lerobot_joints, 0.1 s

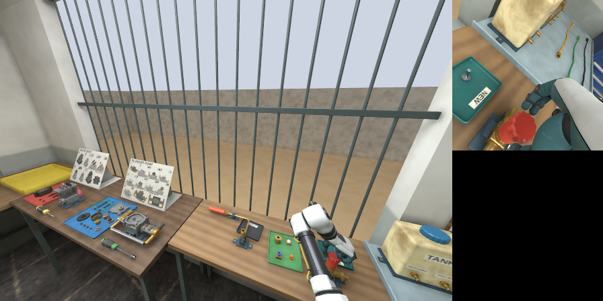R joints 33 18 71 -24 -108 91, 476 -475 124, 0 0 -100, -31 -95 0, 50, tips 15 14 124, 24 79 126, 6 79 126, -10 40 66, -21 39 59. Torso joints 412. Base. Camera 88 -11 735, 93 -7 -35, -7 -100 0
{"j1.pos": 33.4, "j2.pos": 17.6, "j3.pos": 70.5, "j4.pos": -23.6, "j5.pos": -108.5, "j6.pos": 90.8, "grip.pos": 52, "thumb_x.pos": 15.1, "thumb_y.pos": 14.4, "thumb_z.pos": 124.5, "index_x.pos": 23.5, "index_y.pos": 79.0, "index_z.pos": 125.5, "middle_x.pos": 6.5, "middle_y.pos": 79.1, "middle_z.pos": 125.8, "ring_x.pos": -9.7, "ring_y.pos": 40.1, "ring_z.pos": 65.7, "little_x.pos": -21.4, "little_y.pos": 39.4, "little_z.pos": 59.3, "t1.pos": 411.9, "forward.pos": 0.0, "left.pos": 0.0, "turn_left.pos": 0.0}

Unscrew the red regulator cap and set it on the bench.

{"j1.pos": 33.6, "j2.pos": 17.5, "j3.pos": 70.3, "j4.pos": -23.6, "j5.pos": -108.4, "j6.pos": 90.6, "grip.pos": 41, "thumb_x.pos": 15.1, "thumb_y.pos": 18.9, "thumb_z.pos": 124.5, "index_x.pos": 23.5, "index_y.pos": 74.5, "index_z.pos": 125.6, "middle_x.pos": 6.5, "middle_y.pos": 72.7, "middle_z.pos": 125.8, "ring_x.pos": -9.8, "ring_y.pos": 40.0, "ring_z.pos": 65.6, "little_x.pos": -21.2, "little_y.pos": 39.2, "little_z.pos": 58.8, "t1.pos": 411.9, "forward.pos": -0.1, "left.pos": 0.0, "turn_left.pos": 0.0}
